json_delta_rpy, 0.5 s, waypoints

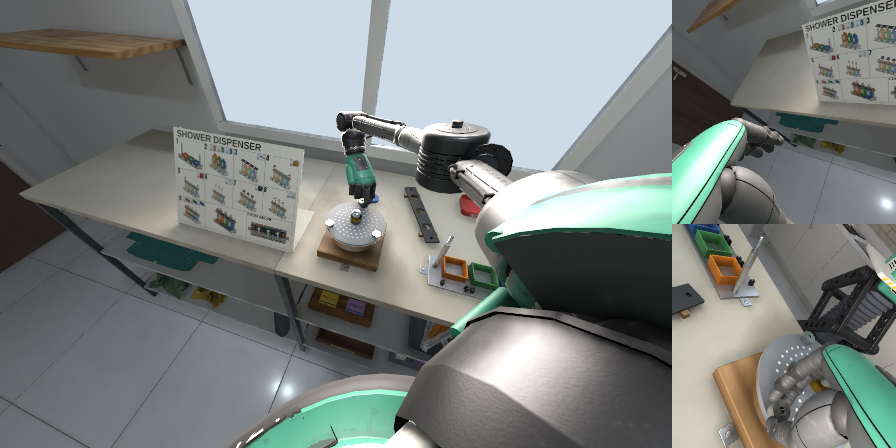R 480 -397 113, 0 -1 -100, -96 27 0, 14, tips 15 31 124, 24 57 126, 7 63 126, -10 43 56, -22 42 51. L 380 197 391, 0 0 -100, -100 0 0, 96, tips 15 12 123, 21 -106 124, 4 -106 125, -13 -107 122, -28 -104 102. Base. Head -32 45. Camera 81 -42 555, 58 -37 -72, -53 -85 2

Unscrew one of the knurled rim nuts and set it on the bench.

{"right": {"position": {"x": 0.0, "y": 0.0, "z": -2.0}, "rotation": {"roll": 0.3, "pitch": -0.6, "yaw": -40.5}, "grip": 0.33, "thumb": {"thumb_x": -0.3, "thumb_y": -9.4, "thumb_z": -0.1}, "index": {"index_x": 1.1, "index_y": 13.9, "index_z": -1.0}, "middle": {"middle_x": 0.0, "middle_y": 9.6, "middle_z": -0.8}, "ring": {"ring_x": 0.0, "ring_y": -1.0, "ring_z": 2.0}, "little": {"little_x": 0.0, "little_y": -1.0, "little_z": 4.0}}, "left": {"position": {"x": 0.5, "y": -0.5, "z": -0.1}, "rotation": {"roll": 0.1, "pitch": 0.1, "yaw": 0.0}}, "base": {"forward": -0.5, "left": -0.3, "turn_left": 0.0}}
